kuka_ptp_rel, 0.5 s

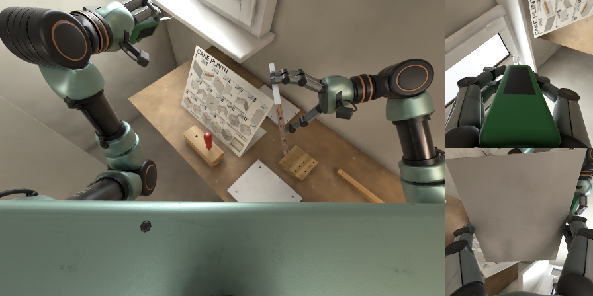R joints 7 43 122 110 -82 -35, 399 -141 418, -1 93 -37, 30 35 88, 126, tips 0 -82 141, 12 79 143, -12 79 142. L joints 27 -1 139 13 -103 -42, 554 180 520, 87 -23 -44, -17 68 -71, 35, tips 0 26 145, 12 -26 146, -12 -26 146. Torso joints 806. Base. Camera 115 0 786, 42 0 -91, 1 -100 0

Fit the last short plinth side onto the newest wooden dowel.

R: PTP_REL {A1 0.78, A2 -1.17, A3 0.08, A4 0.06, A5 -1.08, A6 1.56}
L: GRIP(20.3)
